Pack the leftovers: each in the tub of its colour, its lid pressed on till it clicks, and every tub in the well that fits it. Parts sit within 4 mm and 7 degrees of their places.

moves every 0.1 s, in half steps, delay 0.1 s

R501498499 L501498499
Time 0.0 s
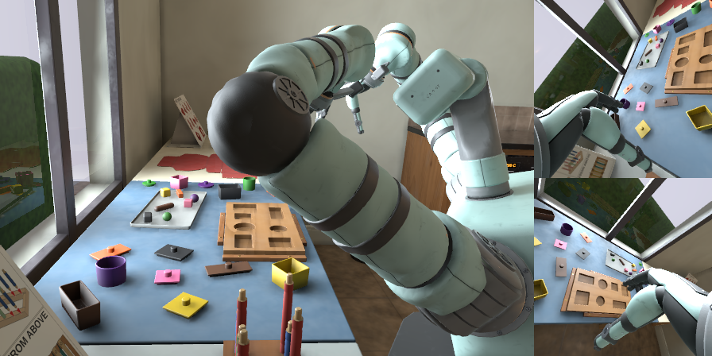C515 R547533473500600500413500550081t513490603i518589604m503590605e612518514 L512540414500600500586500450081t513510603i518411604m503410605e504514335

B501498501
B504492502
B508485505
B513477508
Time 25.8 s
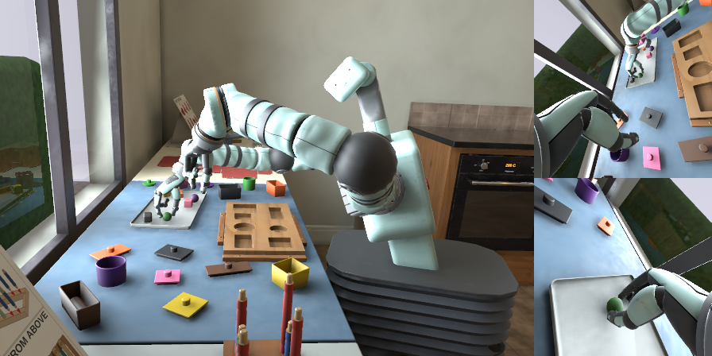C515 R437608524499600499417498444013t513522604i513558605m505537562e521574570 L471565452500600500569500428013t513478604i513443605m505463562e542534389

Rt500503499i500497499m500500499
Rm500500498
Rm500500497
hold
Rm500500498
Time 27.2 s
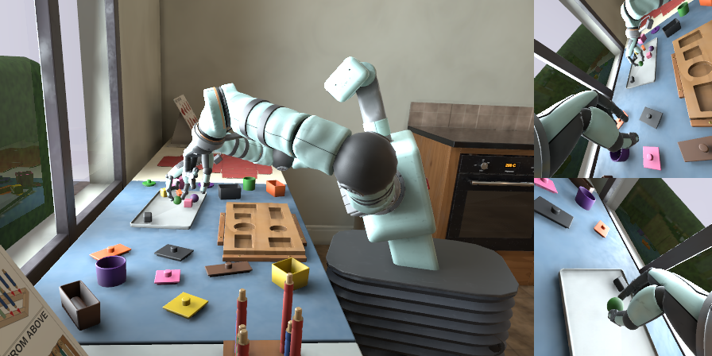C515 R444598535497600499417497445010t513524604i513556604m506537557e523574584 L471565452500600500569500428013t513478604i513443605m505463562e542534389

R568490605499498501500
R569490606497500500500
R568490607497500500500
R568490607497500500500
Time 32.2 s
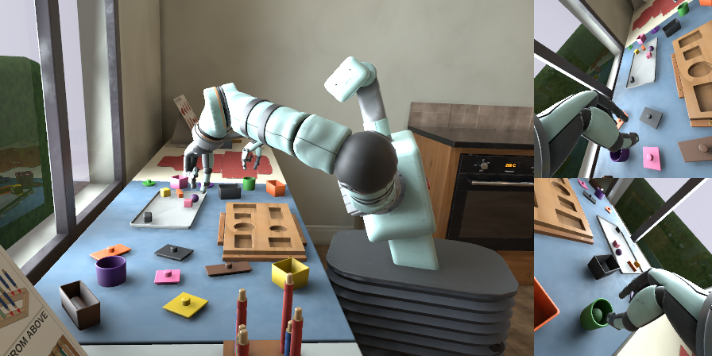C515 R494593616494600496417493444018t513518604i513561605m506536562e582576642 L471565452500600500569500428013t513478604i513443605m505463562e542534389

hold
R516488501500506500500 L492504514500494500500t500506500i500494500
R531476503500512500500 L480512531500486500500t500508500i500492500
R545464506500516497500e537472508 L470520547500478500500
R555454507503520494500e545454508 L462528561500472500500
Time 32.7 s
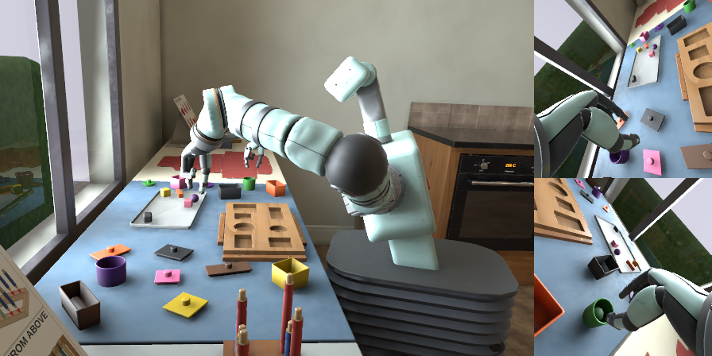C515 R497591616494600496415493448018t513518604i512561605m506536562e586574643 L468566455500600500573500431019t513482604i513438605m505463563e538536390

R566446510506524492500 L452536574500468500500e397550538
R572442510503528492500 L445540583501464501500e391550555
R566446510500526494500 L442540589500460503500e390546574
R558454507500520497500e549466493 L442542589499460501500e398538588
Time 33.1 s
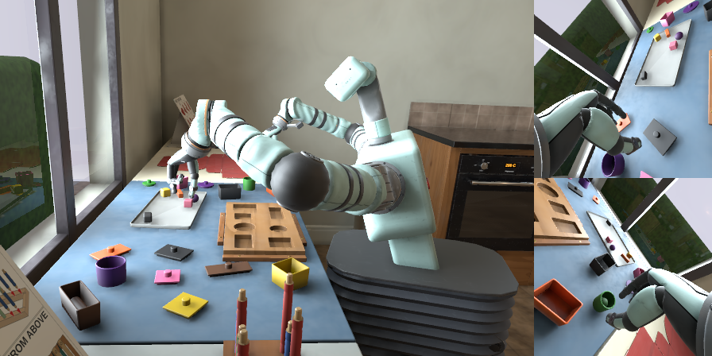C515 R510580618498600500407498464018t513518604i512561605m506536562e600559644 L458574471501600500587499451024t513486604i513435605m505463563e517545398

R544466504499514499500 L441544591500460503500
R530478504499510499500 L439542592500458503500
R518486504500506500500 L439542589500458503500
L441542588500460503500
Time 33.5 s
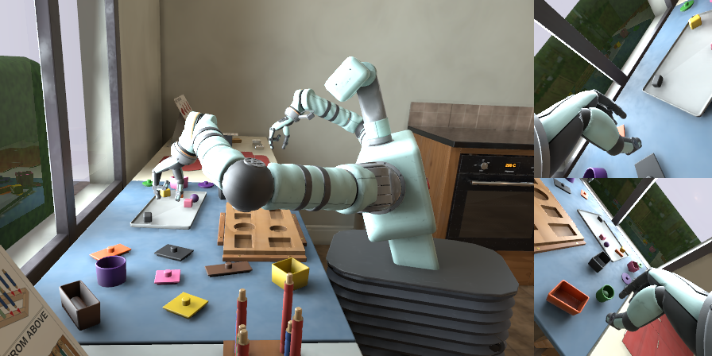C515 R520573619499600500403499476018t513518604i512561605m506536562e608557643 L444584491502600500598498480024t513486604i513435605m505463563e497553418

R506496497 L445542586500462503500
L446540582500462503500
L451534572500466503500
L460528559500472503500
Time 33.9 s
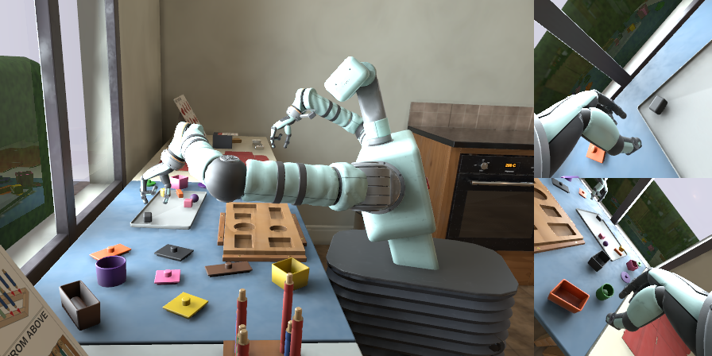C515 R521572620499600500403499477018t513518604i512561605m506536562e608557643 L431594510502600500600498510024t513486604i513435605m505463563e487557445

L472520542500480503500
L482512527500486503500
L490504513
hold
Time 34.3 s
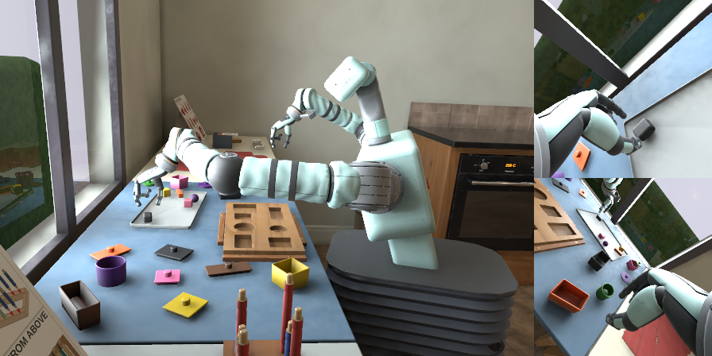C515 R521572620499600500403499477018t513518604i512561605m506536562e608557643 L424600521501600500597499526024t513486604i513435605m505463563e487560463

L501498496
hold
hold
hold
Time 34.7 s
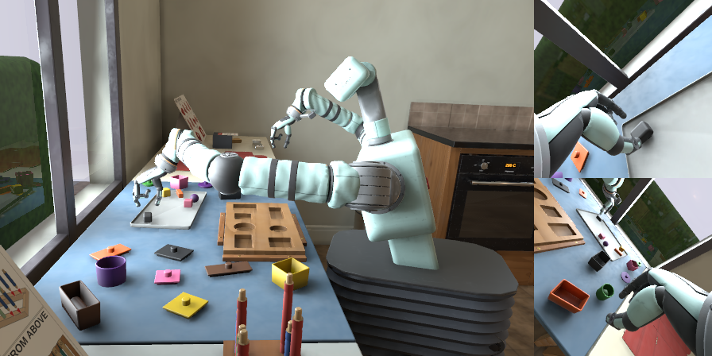C515 R521572620499600500403499477018t513518604i512561605m506536562e608557643 L423600522500600500596500527024t513486604i513435605m505463563e487560464

L501496496
R504496496
L501496496
hold
R503498497
hold
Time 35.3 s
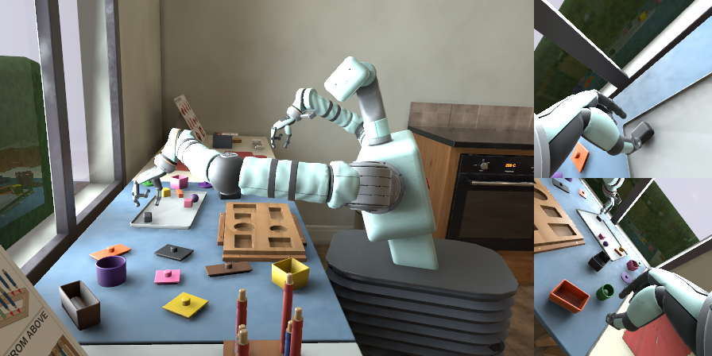C515 R521572620499600500403499477018t513518604i512561605m506536562e609558643 L423600522500600500596500527024t513486604i513435605m505463563e487560464

L503504497t500498500i500502500
R503496497 L503516497t500495500i500504500m500500498
L503524497t500499500i500501500m500501500
L503524497t500496500i500504500m500500499
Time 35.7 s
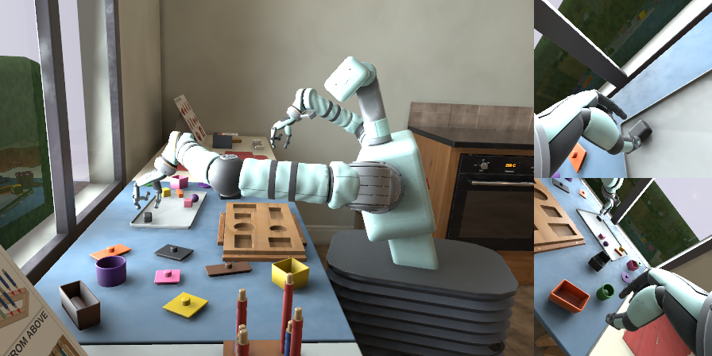C515 R521572619499600500403499477018t513518604i512561605m506536562e608558643 L423603521500600500596500527021t513483604i513437605m505463562e487561464

L503522497t500501500i499500500m500500501
L501520499
L501514499t500501500
L503506497
